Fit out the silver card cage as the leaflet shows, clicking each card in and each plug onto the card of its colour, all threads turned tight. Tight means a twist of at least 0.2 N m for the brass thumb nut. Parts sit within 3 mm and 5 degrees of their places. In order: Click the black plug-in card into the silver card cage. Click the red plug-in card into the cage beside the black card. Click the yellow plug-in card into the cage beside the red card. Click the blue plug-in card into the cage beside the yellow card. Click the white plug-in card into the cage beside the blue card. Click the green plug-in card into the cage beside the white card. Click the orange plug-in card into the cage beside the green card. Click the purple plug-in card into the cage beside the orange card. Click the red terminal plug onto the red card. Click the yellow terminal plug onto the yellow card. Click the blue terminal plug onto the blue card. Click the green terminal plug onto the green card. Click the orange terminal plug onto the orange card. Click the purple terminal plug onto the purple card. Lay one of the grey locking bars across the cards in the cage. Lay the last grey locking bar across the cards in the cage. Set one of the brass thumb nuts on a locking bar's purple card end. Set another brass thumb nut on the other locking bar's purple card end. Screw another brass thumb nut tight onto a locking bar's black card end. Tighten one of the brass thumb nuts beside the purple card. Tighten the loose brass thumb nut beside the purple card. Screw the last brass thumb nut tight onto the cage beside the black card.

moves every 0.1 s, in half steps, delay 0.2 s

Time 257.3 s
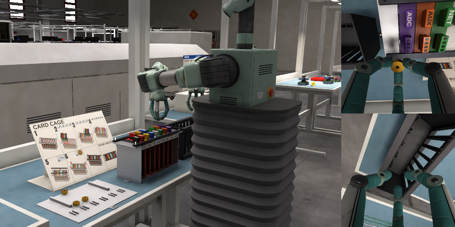C511 R541592761499600500417499557030t500477647i520512646m480511647e609515756 L492598716500600499488499401019t500517646i517490646m486492646e487541645

L502504499502500499500t500491496i487507493m512506494
Lt501492497i489506495m510505496
hold
hold
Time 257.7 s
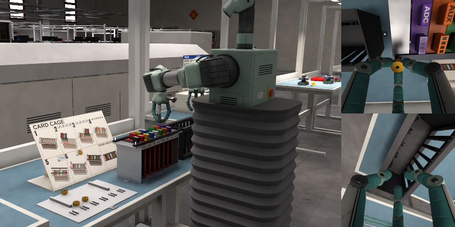C511 R540592760499600500417499556030t500477647i520512646m480511647e609515756 L493601718500600500488500401019t500517646i517490646m486492647e489542646

Lm511505495
hold
hold
hold
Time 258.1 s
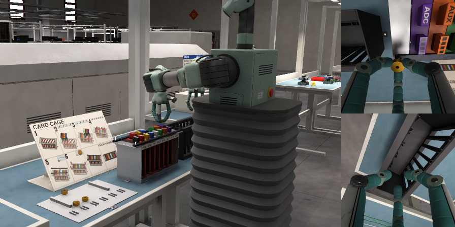C511 R541592761499600500417499557030t500477647i520512646m480511647e609515756 L493600718500600500488500401020t500517647i517490646m485492647e489542646

L500498492
L499500489498500499500
L499500489
hold
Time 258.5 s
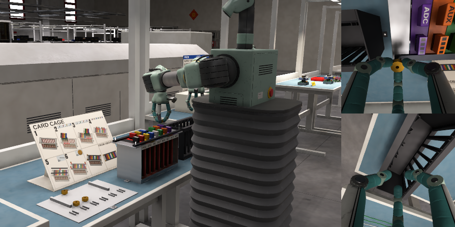C511 R540592760499600500417499556030t500477647i520512646m480511647e609515756 L493601717501600500488500401020t500517647i517490646m485491647e489542646

L502498494
L501500496
L501506496
L501508496
L501510496501506498500
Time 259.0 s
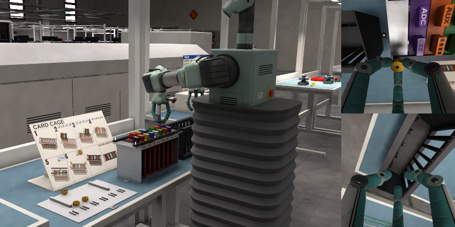C511 R540592760499600500417499556030t500477647i520512646m480511647e609515756 L493601717501600499488499401020t500517647i517490646m485491647e489543646

L501508496501518498500
L501506496500552500500t501493496
L503502497500580500500t501493496
L503500497500568500500
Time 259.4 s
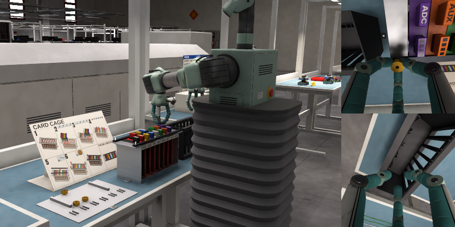C511 R540592760499600500417499556030t500477647i520512646m480511647e609515756 L493604717501600499475499403020t500517646i517490646m485491647e489543646

L503498497500536500500t501491496i488508493m512506493
Lt501492497i489507494m512505494
Lt501490496i488508493m513506493
Lt501492497i490506495m511504495
